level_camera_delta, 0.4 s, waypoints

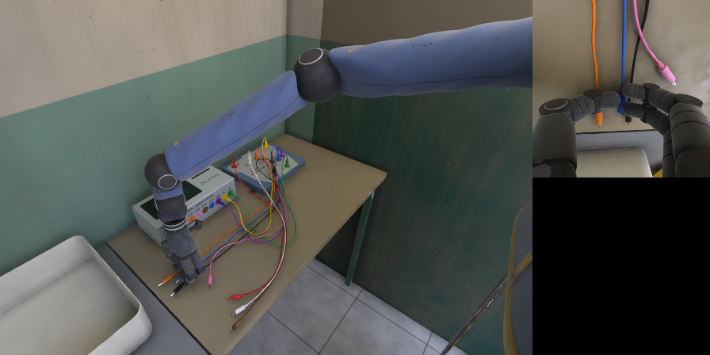R -259 765 537, 1 99 -16, 75 -11 -65, 3, tips 0 -13 158, 15 11 159, -15 14 160. Base. Camera 778, -1 60 80, 100 2 0

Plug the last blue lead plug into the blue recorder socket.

R509442519502525496497t500510495i500493497m500490495 B500500500
